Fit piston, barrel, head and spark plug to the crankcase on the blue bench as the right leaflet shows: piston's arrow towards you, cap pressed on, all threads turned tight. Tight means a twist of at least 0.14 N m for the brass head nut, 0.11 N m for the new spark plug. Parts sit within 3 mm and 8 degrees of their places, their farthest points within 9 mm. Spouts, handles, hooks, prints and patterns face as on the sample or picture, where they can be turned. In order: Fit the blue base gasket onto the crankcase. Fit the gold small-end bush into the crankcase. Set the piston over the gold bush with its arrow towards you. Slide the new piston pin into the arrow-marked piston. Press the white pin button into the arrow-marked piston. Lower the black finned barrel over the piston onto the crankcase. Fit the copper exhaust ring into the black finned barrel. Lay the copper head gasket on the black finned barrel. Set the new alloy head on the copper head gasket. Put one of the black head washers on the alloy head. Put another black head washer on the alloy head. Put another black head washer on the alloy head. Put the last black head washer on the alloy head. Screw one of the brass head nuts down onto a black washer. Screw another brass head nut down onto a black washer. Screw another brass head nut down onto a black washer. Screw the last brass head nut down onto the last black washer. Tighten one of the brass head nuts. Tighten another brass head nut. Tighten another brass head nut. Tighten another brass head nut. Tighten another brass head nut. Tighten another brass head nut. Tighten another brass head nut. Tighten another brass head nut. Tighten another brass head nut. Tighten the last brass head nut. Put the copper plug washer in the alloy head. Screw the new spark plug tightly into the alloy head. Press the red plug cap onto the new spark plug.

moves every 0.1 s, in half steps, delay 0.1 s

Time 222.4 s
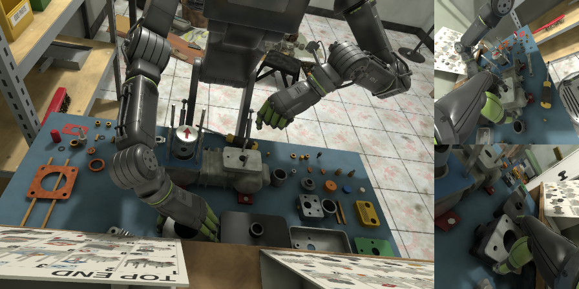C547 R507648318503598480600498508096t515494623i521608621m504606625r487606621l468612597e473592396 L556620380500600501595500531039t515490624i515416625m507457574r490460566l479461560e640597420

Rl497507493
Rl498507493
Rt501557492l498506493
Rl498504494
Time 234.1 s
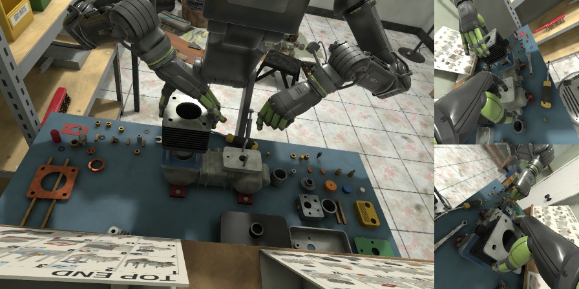C547 R499608367503598481600497502096t517495624i521609620m504607626r488607621l462623586e432597423 L556620380500600501595499531039t515490624i515416625m507457574r490460566l479461560e640598420

R507490505
R511494504
R513498504
R513502504
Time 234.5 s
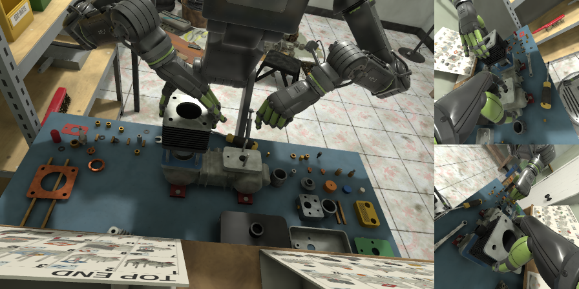C547 R499608367503598480600498502096t517495624i521609620m504607626r488607621l462623586e432597422 L555620381501600501595499531039t515490624i515416625m507457574r490460566l479461560e640597420

R513508504
R511512504
R511516504
hold
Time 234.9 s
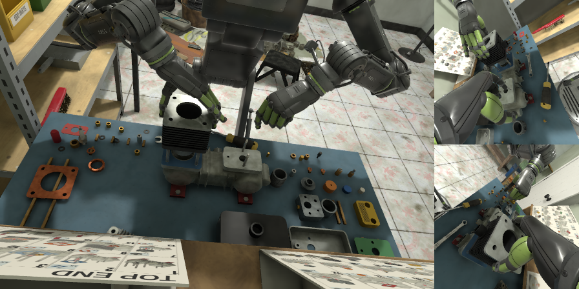C547 R499608367503598480600498502096t516494623i521609620m504606626r488607621l462623586e432597422 L555620381501600501595499531039t515490624i515416625m507457574r490460566l479461560e640597420

R511516502
R513516502
hold
hold
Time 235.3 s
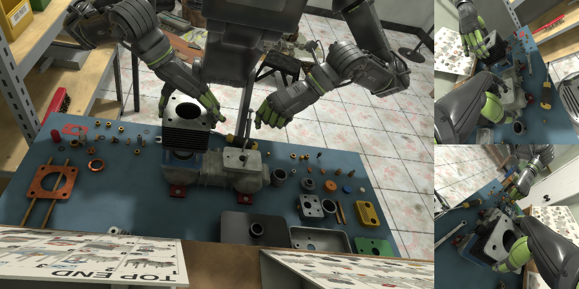C547 R499609367504598480600496502096t517495624i521609620m504606626r488606621l462623586e432597423 L555620381501600501595499531039t515490624i515416625m507457574r490460566l479461560e640597420

R509500502
R503482504
R505482505
R509488504
